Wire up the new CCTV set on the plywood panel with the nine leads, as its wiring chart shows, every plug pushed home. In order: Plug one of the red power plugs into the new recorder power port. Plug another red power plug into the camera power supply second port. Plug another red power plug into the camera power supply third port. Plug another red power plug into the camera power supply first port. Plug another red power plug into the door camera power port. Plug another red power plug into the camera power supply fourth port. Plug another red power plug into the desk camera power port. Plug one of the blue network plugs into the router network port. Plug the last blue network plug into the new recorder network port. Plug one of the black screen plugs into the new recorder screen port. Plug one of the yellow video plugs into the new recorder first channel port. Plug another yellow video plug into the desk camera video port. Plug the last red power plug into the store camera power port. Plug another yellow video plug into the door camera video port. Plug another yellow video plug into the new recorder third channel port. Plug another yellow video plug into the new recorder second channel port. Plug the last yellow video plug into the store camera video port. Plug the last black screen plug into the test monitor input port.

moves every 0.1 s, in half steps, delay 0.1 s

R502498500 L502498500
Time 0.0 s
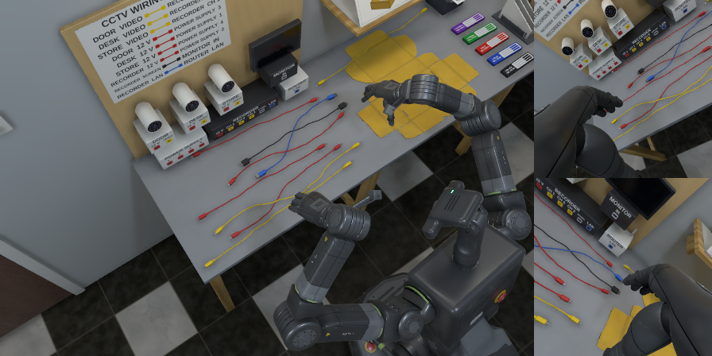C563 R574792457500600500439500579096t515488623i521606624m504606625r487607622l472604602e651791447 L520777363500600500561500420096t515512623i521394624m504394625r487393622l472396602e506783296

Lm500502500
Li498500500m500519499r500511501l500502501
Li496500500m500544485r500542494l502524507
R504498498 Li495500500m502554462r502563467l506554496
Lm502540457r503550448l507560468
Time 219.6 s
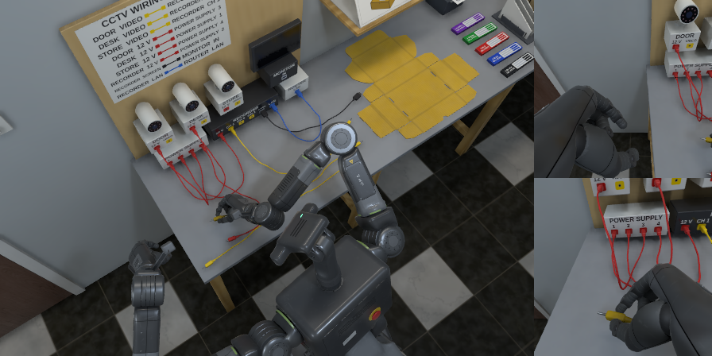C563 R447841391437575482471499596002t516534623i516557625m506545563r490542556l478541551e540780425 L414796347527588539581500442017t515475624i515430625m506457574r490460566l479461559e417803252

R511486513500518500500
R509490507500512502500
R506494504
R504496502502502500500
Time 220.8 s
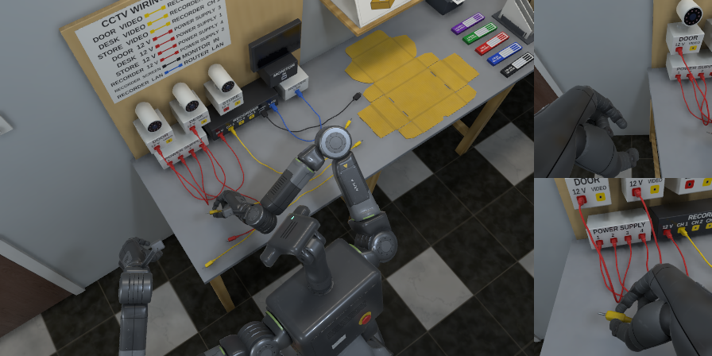C563 R442839394434575492486498599002t516534623i516557625m506545563r490543556l478542551e534778420 L405796349528588537579500439017t515475624i515430625m506457574r490460566l479461559e407803253

B523550477
B520544479
B515534483
B509521489
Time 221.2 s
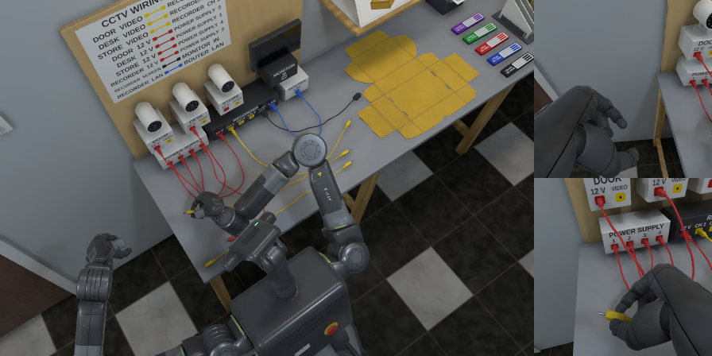C563 R424839395434575497493498600001t516535624i516557625m506545563r490543556l478542551e519778415 L385796352532588536575500434017t515475624i515430625m506457574r490460566l479461559e381803257

hold
hold
hold
hold
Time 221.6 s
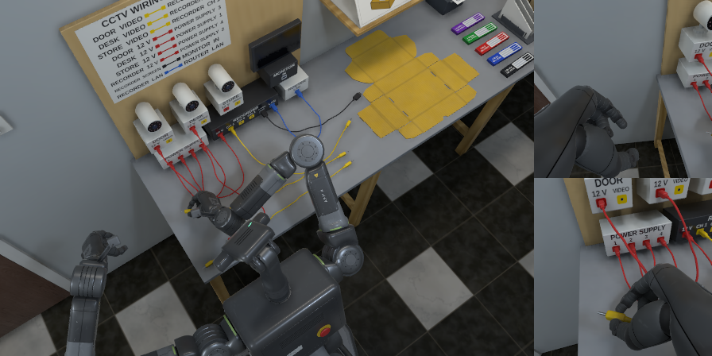C563 R424839396434575498494498600001t516535624i516557625m506545563r490543556l478542551e517778414 L384795353531588535574500433017t515475624i515430625m506457574r490460566l479461559e375802259

hold
Rt502508497i501492497
hold
hold
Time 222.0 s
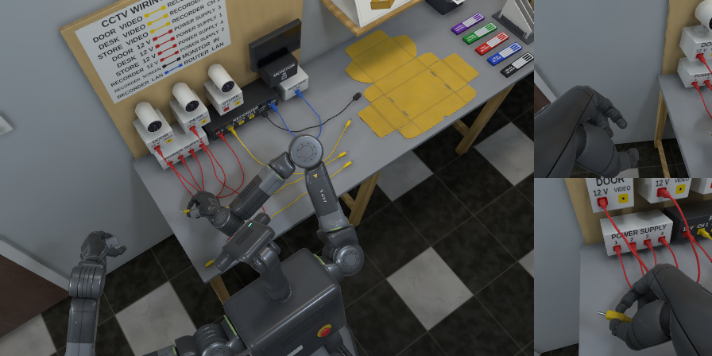C563 R423839395434575498494498600001t516535624i516557625m506545563r490543556l478542551e516778414 L383796353532588535574500433017t515475624i515430625m506457574r490460566l479461559e375803258

hold
hold
R513492507500508500500
R527484514500518502500
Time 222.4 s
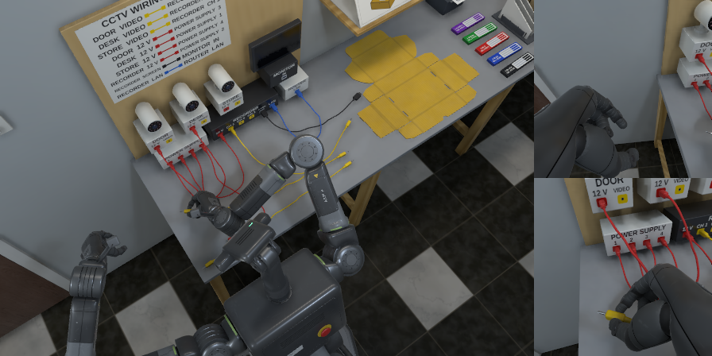C563 R423839396434575498495498600002t517535623i516557625m506545563r490543556l478542551e516778414 L383796353532588535574500433017t515475624i515430625m506457574r490460566l479461559e375803258

R540474523500528502500
R546472528500534502500
R549470530500536502500t501510497i502490497
R551472530500536502500t501513496i502488495
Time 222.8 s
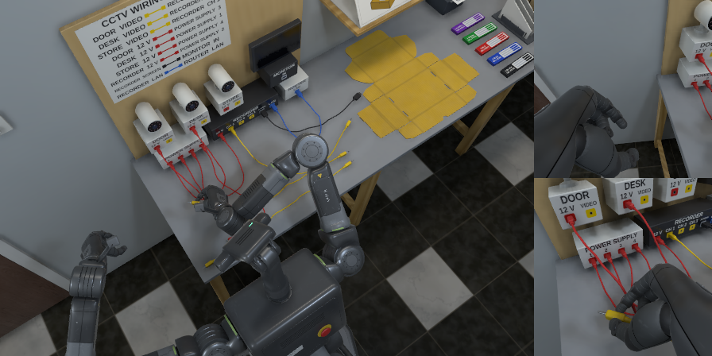C563 R431834401434574512515498599001t517535623i516557625m506545563r490543556l478542551e518775412 L383796353532588535574500433017t515475624i515430625m506457574r490460566l479461559e375803258

R551470532500538502500t501515495i502485494
R551470532500538502500t501517494i503483493e513478487
R549468532502538502500t502519493i504481492
R549468532502538502500t501517494i503483493
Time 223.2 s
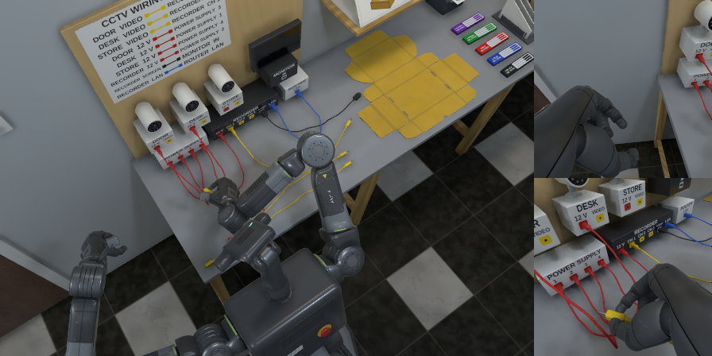C563 R441828409438573529541499591001t517535623i517556625m506545563r490543556l478542551e522771411 L383796353532588535574500433017t515475624i515430625m506457574r490460566l479461559e375803258

R547470534500536502500t502519493i500481491
R542470543500536502500t505521492i497479490
R531470560500538502500t506514495i499485494
R516470579500538502500t506508498i498492497
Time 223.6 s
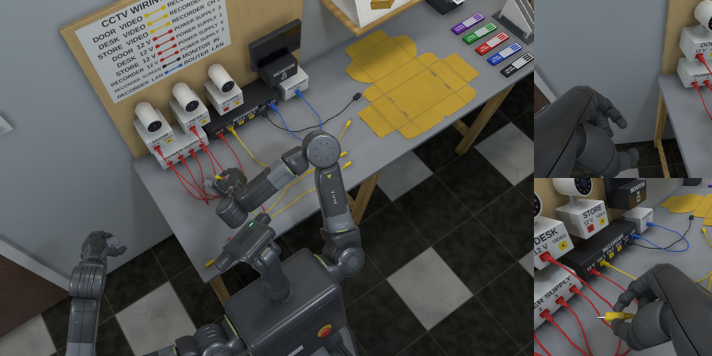C563 R450822418447572545564499577000t514535623i517556625m506545563r490543556l478542551e525768409 L383796353532588535574500433017t515475624i515430625m506457574r490460566l479461559e375803258

R501474590500534502500i501493498
R490478597502528502500t501509497i500491497
R480484598502522502500t500511496i501489496e474514504
R473492594502518502500t500512496i502487495e468516503
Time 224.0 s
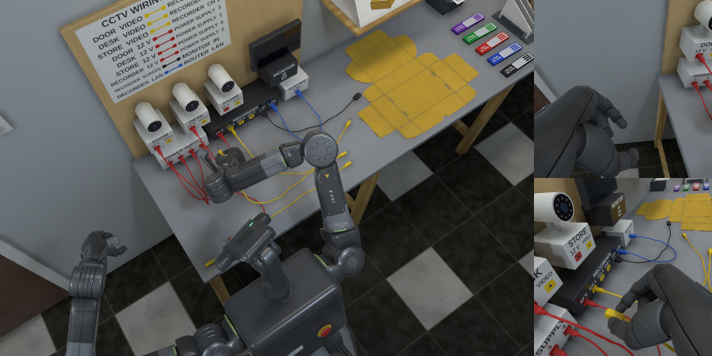C563 R450817437458571556580500560001t519535624i516557625m506545563r490543556l478542551e525770411 L383796353532588535574500433017t515475624i515430625m506457574r490460566l479461559e375803258

R468502579502510502500t500514495i502485494
R467510563t500517494i503482493
R470508549t501520492i504480491
R477502536
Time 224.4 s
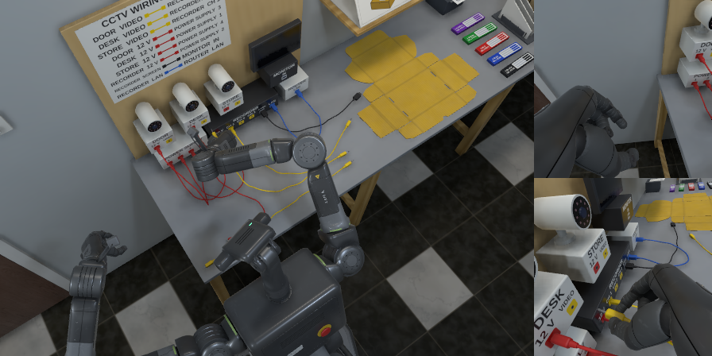C563 R443818453462571559584500555000t518535624i516557625m506545563r490543556l478542551e518774412 L383796353532588535574500433017t515475624i515430625m506457574r490460566l479461559e375803258

R487498519t500517494i503482493
Rt500514495i503485494
Rt499508498i501491497
Rt499507498i501492497
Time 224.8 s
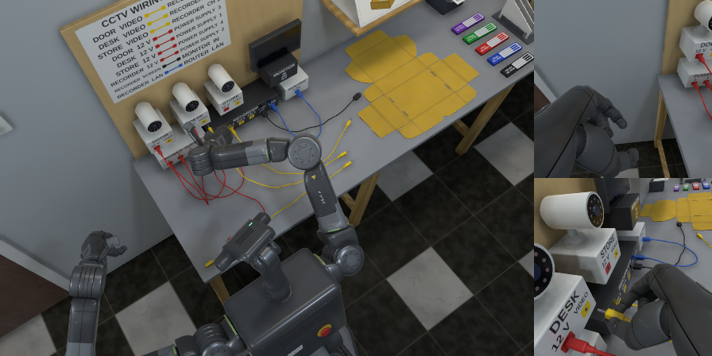C563 R441818457461571559583500555001t518535624i516557625m506545563r490543556l478542551e515776412 L383796353532588535574500433017t515475624i515430625m506457574r490460566l479461559e375803258

hold
Ri501492498
hold
Ri501491497
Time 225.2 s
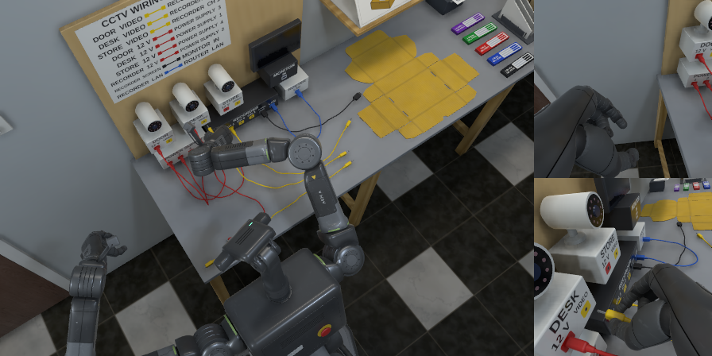C563 R441818457461571559583500555001t517535624i516557626m506545563r490543556l478542551e515776412 L383796353532588535574500433017t515475624i515430625m506457574r490460566l479461559e375803258

Ri501492497
Rt500506498i501493497
Ri501494498l500500501
Ri501493498m500500501r500500501
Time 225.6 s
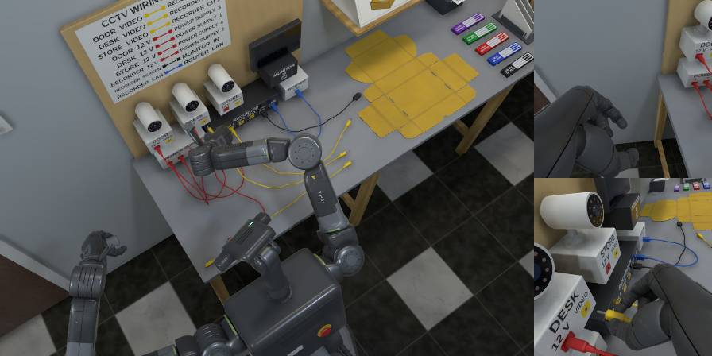C563 R441818457461571559583500555002t517534624i516557625m506545563r490543556l478542551e515776412 L383796353532588535574500433017t515475624i515430625m506457574r490460566l479461559e375803258

Rt501508498i501492498
R502498502498500498500t501509498i502491497
R497498510492500495500r500500499l501500499
R491498519485500491500t500508498i501491497m500500499
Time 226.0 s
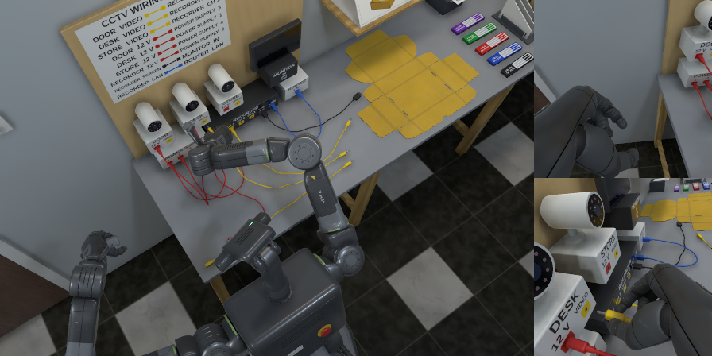C563 R441818457462572558583500555001t517535624i516557626m506545564r490543557l478542552e515776412 L383796353532588535574500433017t515475624i515430625m506457574r490460566l479461559e375803258

R489496519487500493500t501507498i501492498
R493498515i501493498
R497498510t501506498m500500501r500500501l500500501
R499498508t500505499i500494498
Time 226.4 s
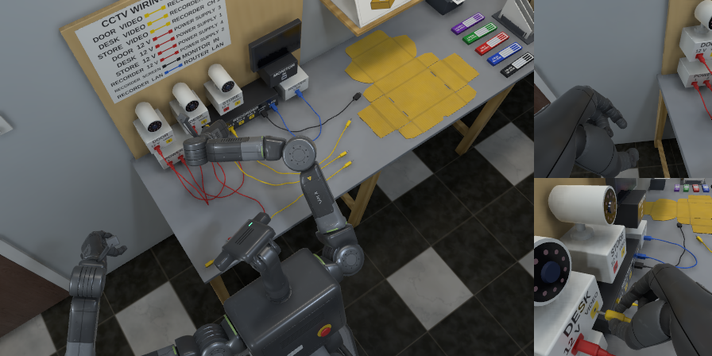C563 R438819461465577553583500555002t517534624i516557626m506545563r490543556l478542551e512778412 L383796353532588535574500433017t515475624i515430625m506457574r490460566l479461559e375803258

R498496506t500504499i500495498m500499503r500499502l500499502
R497498508t501505498
Rt502504499i501496499r500499502
Rt502505499m500500501l501500501
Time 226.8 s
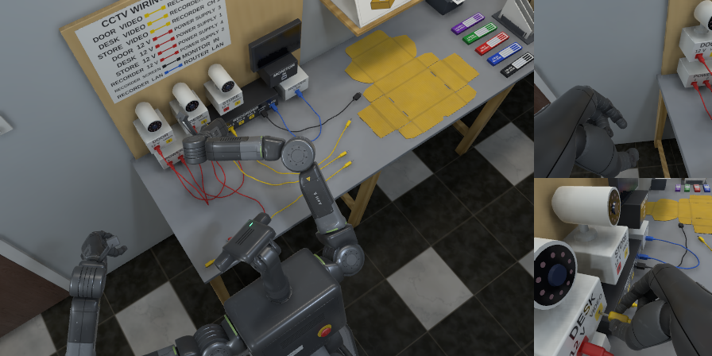C563 R437819462465577553583500555002t516534624i516557625m506544566r490542558l478541553e511778412 L383796353532588535574500433017t515475624i515430625m506457574r490460566l479461559e375803258

Rt502508498i501492497
R504496500t502507498i501493497m500500499r500501499l501500500
Rt501506498i501494498l500500499
hold
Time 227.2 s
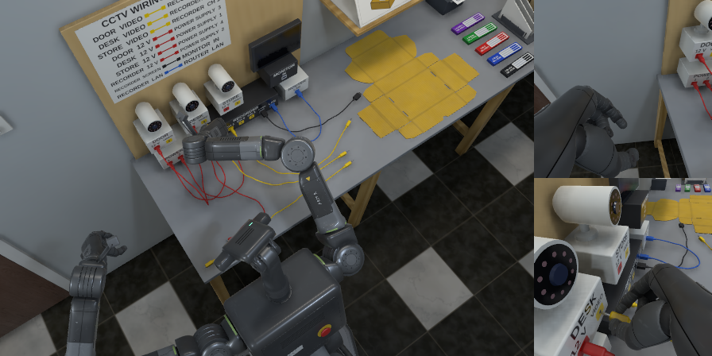C563 R437818462465577553583500555001t516534624i516557625m506544566r490542559l479541553e510778412 L383796353532588535574500433017t515475624i515430625m506457574r490460566l479461559e375803258

Rt501508498i501492498
Ri501491497m500501499r499500499l500501499
R504498496m500501498r499500498
R505500492t501507498i501492498
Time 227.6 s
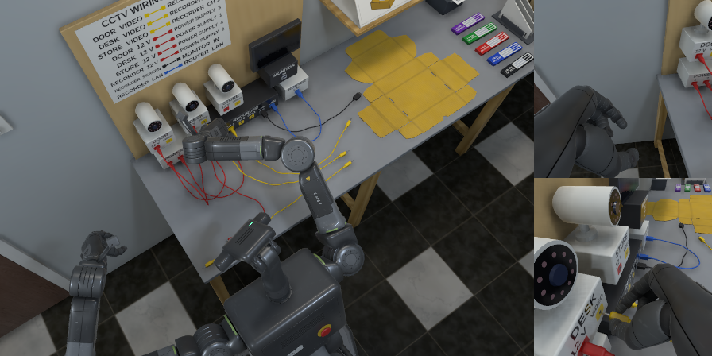C563 R437818462465577553583500555001t516534624i516557625m506545564r490542557l478541552e510778412 L383796353532588535574500433017t515475624i515430625m506457574r490460566l479461559e375803258

R509500489i501494498
R509498489t501507498
Rt501506498i501495498m500500501r500500501l501499501
Rt501505499m500499502
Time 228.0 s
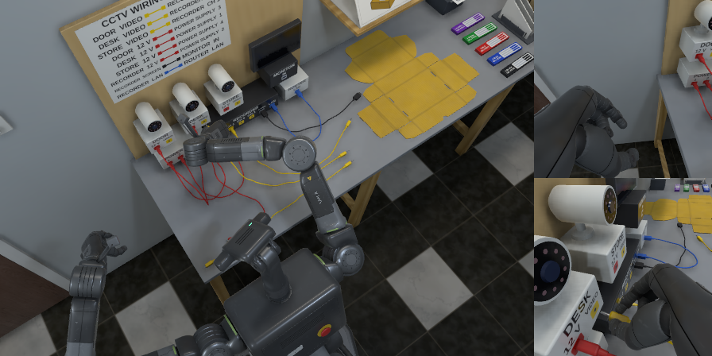C563 R438819460465577553583500555002t516534624i516557625m506545563r490542556l478542551e512778412 L383796353532588535574500433017t515475624i515430625m506457574r490460566l479461559e375803258

Rr500500502
Rt501506498i501493498r500500501
Rt501507498
Rr500500499
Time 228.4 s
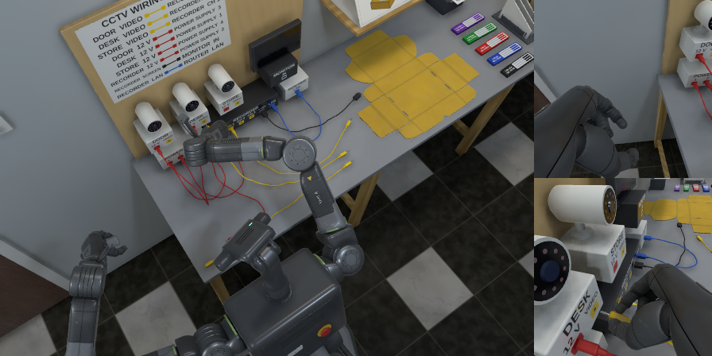C563 R438819460465577553583500555001t517534624i516557625m506544565r490542558l479541553e512778412 L383796353532588535574500433017t515475624i515430625m506457574r490460566l479461559e375803258

hold
R504494502494494496500
R506492506488488495500
R505492510490488495500
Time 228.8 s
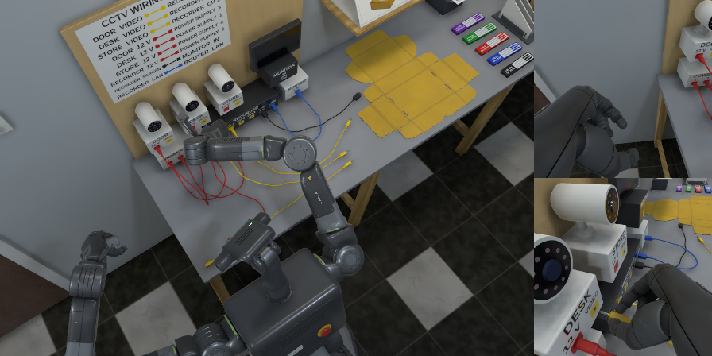C563 R438818461464579550582500558001t517534624i516557626m506544565r490542558l479541552e512778412 L383796353532588535574500433017t515475624i515430625m506457574r490460566l479461559e375803258

R501496510
R497498510
R495498508
R496498506t500506498i501494498
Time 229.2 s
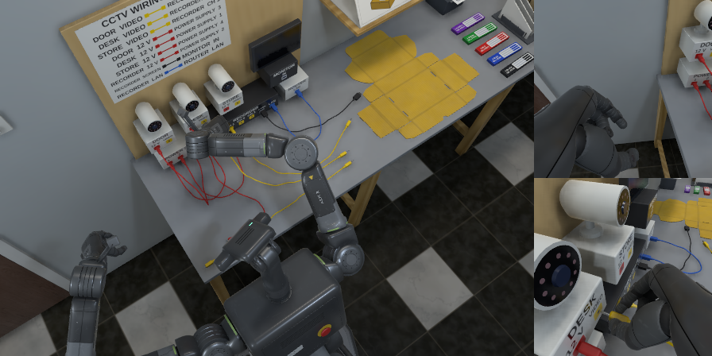C563 R438818463464581546579501561001t517534624i516557626m506544565r490542558l479541552e513778413 L383796353532588535574500433017t515475624i515430625m506457574r490460566l479461559e375803258

R498498506i501493498
R498500506t501508498i501491497
Rt502507498i501492497m500501499l500501499
Rt503508498i502491497m500501498r500501499
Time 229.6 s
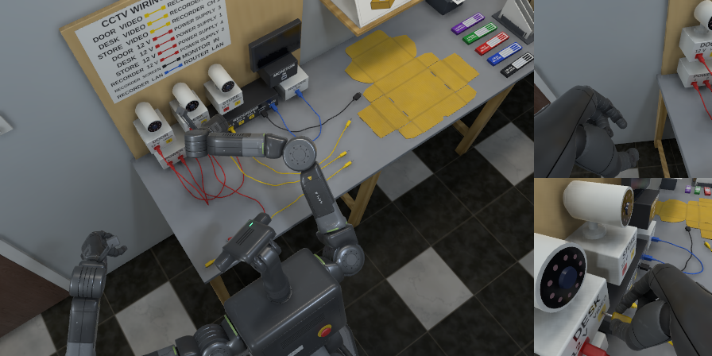C563 R437818464464581546579501561001t515535624i516557626m506544565r490542558l479541552e512779412 L383796353532588535574500433017t515475624i515430625m506457574r490460566l479461559e375803258

Rt503510497i502490496
Rt503513496i502487495r500501499
Rt503516495i502485494
Rt504519493i503482493
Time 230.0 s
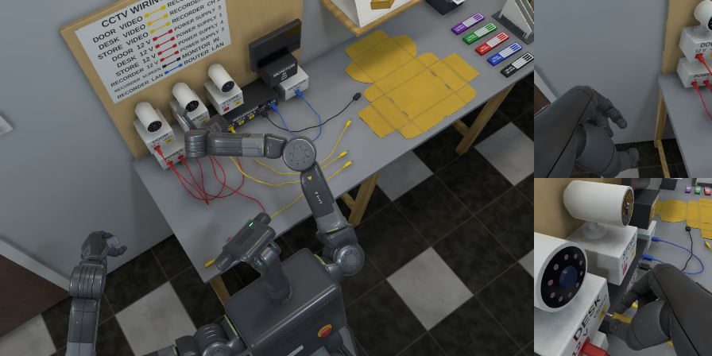C563 R437818464464581546579501561001t515535624i516556625m506545563r490543557l478542551e512779412 L383796353532588535574500433017t515475624i515430625m506457574r490460566l479461559e375803258

R504498498t504519493r500500499
R507498493
R509498491t503517494i503483493
R511498489t502510497i502489496m500500499l500500499
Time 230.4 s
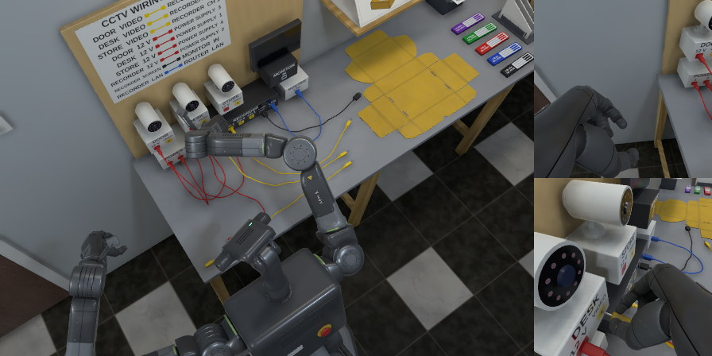C563 R438818463464581546579501561001t516535624i516556625m506545563r490543556l478542551e512779412 L383796353532588535574500433017t515475624i515430625m506457574r490460566l479461559e375803258

R507496491t502505498i501494498
Rm500500501l500500501
Rt501506499i501495499r500499501
Rt501507498i501494498
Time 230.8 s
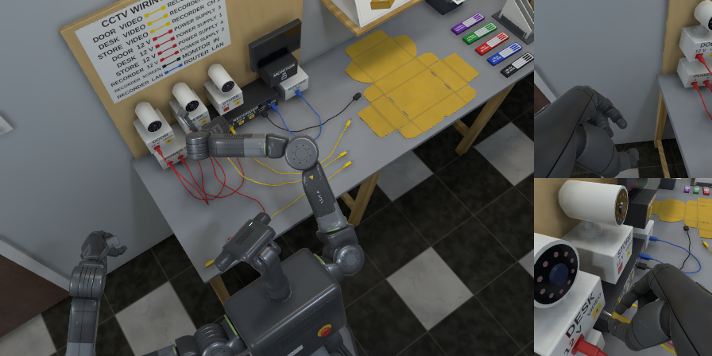C563 R438818462464581546579501561002t517534624i516557625m507545563r490543556l478542551e513778413 L383796353532588535574500433017t515475624i515430625m506457574r490460566l479461559e375803258

Rt500508498i501493498r500500501
Rt500507498
hold
R504498498t501506499i501494498
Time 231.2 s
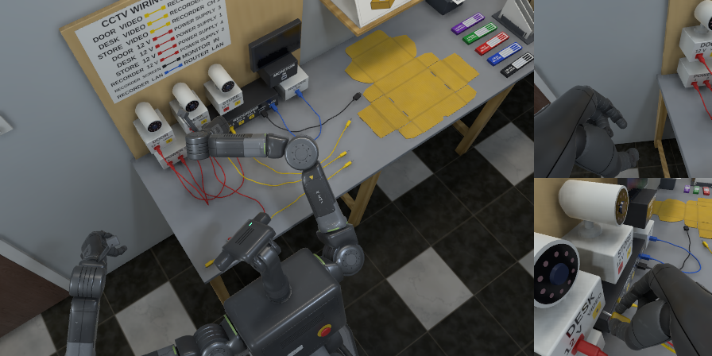C563 R438818462464581546579501561002t517534624i516557626m506545564r490543557l478542552e513778413 L383796353532588535574500433017t515475624i515430625m506457574r490460566l479461559e375803258

Rm500499501l501499501
Rt501505498i501495498m500499502r500499501
R504498500t500505498
Rt500504499i500496499m500500502r500499502l501500501
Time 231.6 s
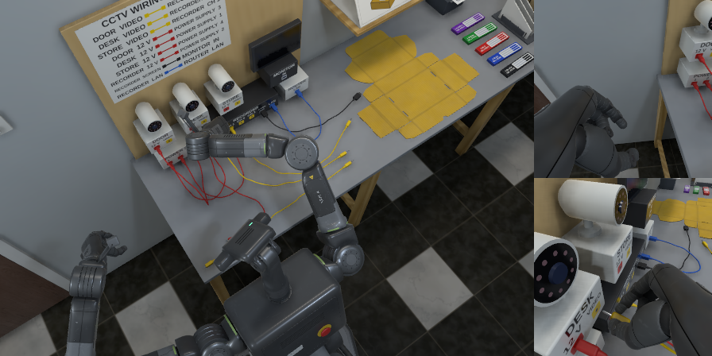C563 R438818462464581546579501561002t517534624i516557625m507544565r490542558l478541553e513778413 L383796353532588535574500433017t515475624i515430625m506457574r490460566l479461559e375803258

Rt500506498i500494498
Rt501509498i501492498m500500499r500501499l500500499
Ri501492497m500501498
Rt501508498m500501498r500501498l500501498
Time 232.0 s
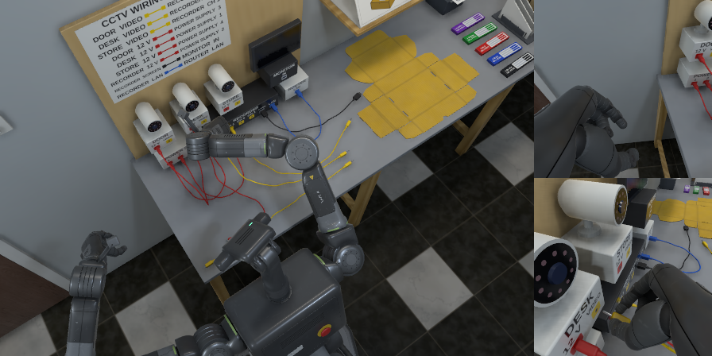C563 R439818462464581546579501561001t517535624i516557626m507544566r490542558l479541553e513778413 L383796353532588535574500433017t515475624i515430625m506457574r490460566l479461559e375803258

Rt501507498
R513498485t501506498i501494498
R527498462l500500501
R541498441500494500500
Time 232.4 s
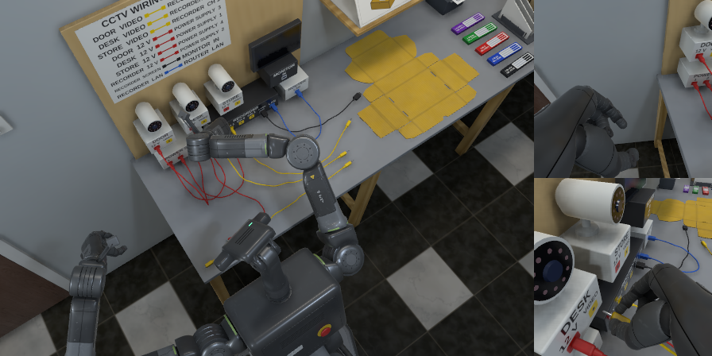C563 R440818460464581546579501561002t517534624i516557625m507545564r490543557l478542551e514778413 L383796353532588535574500433017t515475624i515430625m506457574r490460566l479461559e375803258

R548500428500484500500t500508498i501493498
R552502422500478502500t501511497i502490497l500500499
R552506422498476502500t501513496i502488496m500500499e566480501
R550506420498474500500t501513496i502486495r499500499
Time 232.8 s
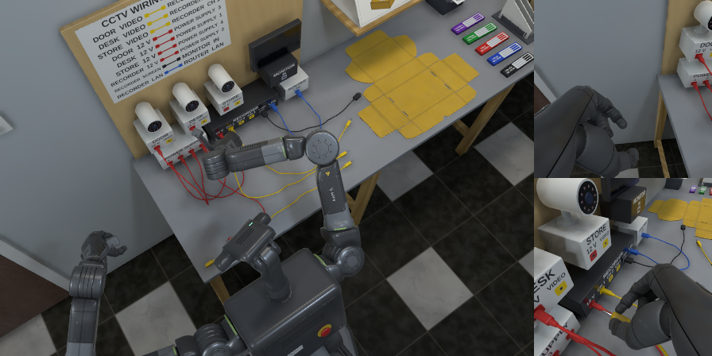C563 R449819444458580542572501570001t517535624i516557626m507545564r490543557l478542552e526773414 L383796353532588535574500433017t515475624i515430625m506457574r490460566l479461559e375803258

R550506420500474500500t501514496m500500499
R550506420500472500500m500500499
R546508420498470500500t501512496i502488496
R540512421498468500500t501510496i502490496
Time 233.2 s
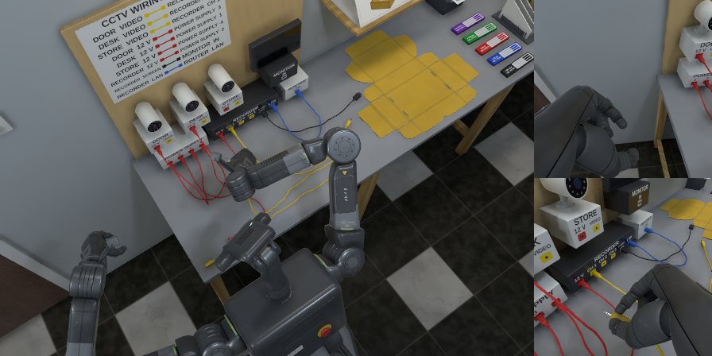C563 R459821427450580533557501582001t517535624i516557625m507545563r489543556l478542551e540770414 L383796353532588535574500433017t515475624i515430625m506457574r490460566l479461559e375803258

R530518421500464500500t500508497i501492497e540500499
R517522430500462500500t500506498i501494498
R503524440500460500500t500509497i501492497m500500501
R492528450498460500500t501512496i502488496
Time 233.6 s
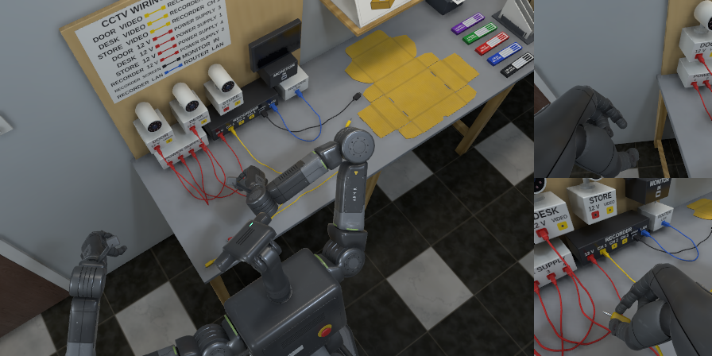C563 R463825411443580520534501594002t517534624i516557625m507545563r489543556l478542551e548771414 L383796353532588535574500433017t515475624i515430625m506457574r490460566l479461559e375803258

R481530461498460500500t500508498i501492498
R470532470500462502500t501507498i501493498
R464534475500462502500r500500501
R460534477500460502500e491528517
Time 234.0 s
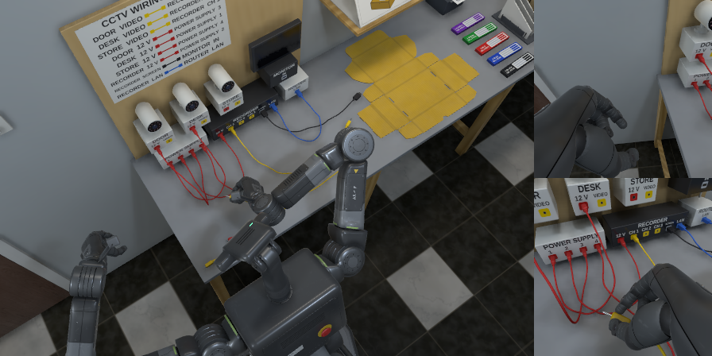C563 R458832403440580503506501600002t517534624i516557626m507545564r489543556l478542551e549776417 L383796353532588535574500433017t515475624i515430625m506457574r490460566l479461559e375803258

R460534477500460502500t500508498i501492497
R460534477500460502500t500509497m500500499r500501499
R460534477500460502500t500510497i501491497
R458534479500462502500t501512497i502490497
